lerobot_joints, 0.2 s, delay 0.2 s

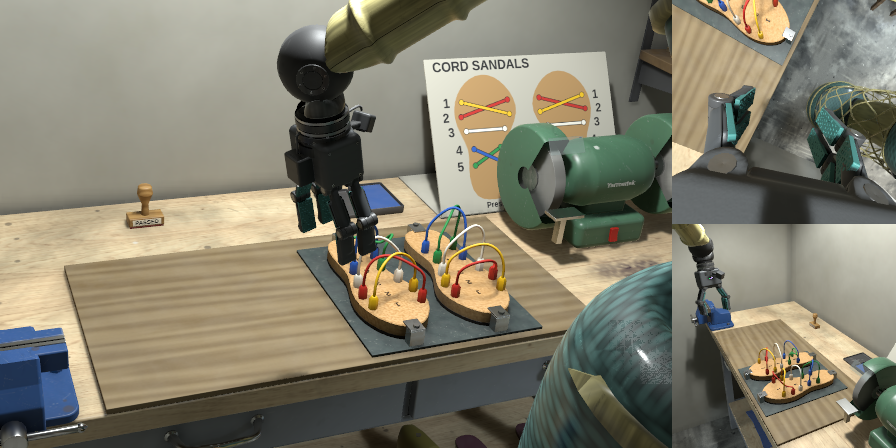R joints 156 8 31 114 -34 -61 -37, 613 -71 1096, -1 -22 -98, -100 9 -1, 80. Torso joints 588. Camera -191 627 1652, 67 -58 -46, -62 -78 8
{"j1.pos": 155.9, "j2.pos": 7.7, "j3.pos": 30.8, "j4.pos": 113.5, "j5.pos": -33.8, "j6.pos": -60.7, "j7.pos": -37.2, "grip.pos": 71, "t1.pos": 587.9}

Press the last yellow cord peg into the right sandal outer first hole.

{"done": true}
